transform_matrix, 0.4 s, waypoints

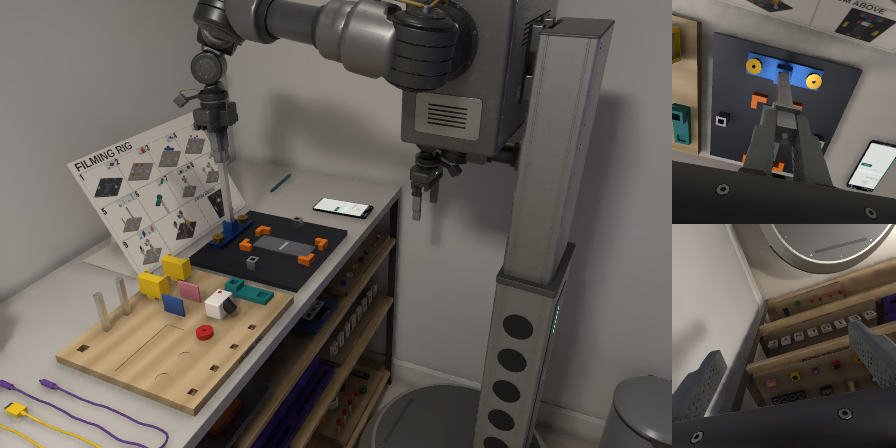R 226 -221 26, 0 0 -100, 0 100 0, 110. L 618 137 229, -7 6 -100, 11 -99 -7, 15. Base. Camera -258 1043 703, 46 -75 -48, -86 -51 -2
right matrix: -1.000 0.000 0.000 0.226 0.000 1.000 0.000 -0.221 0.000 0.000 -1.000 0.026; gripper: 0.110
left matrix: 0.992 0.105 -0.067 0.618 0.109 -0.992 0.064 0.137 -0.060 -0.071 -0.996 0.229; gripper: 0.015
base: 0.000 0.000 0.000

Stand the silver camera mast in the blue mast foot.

right matrix: -1.000 0.000 0.000 0.226 0.000 1.000 0.000 -0.222 0.000 0.000 -1.000 0.026
left matrix: 0.994 0.107 -0.033 0.612 0.108 -0.994 0.029 0.141 -0.030 -0.033 -0.999 0.227; gripper: 0.000
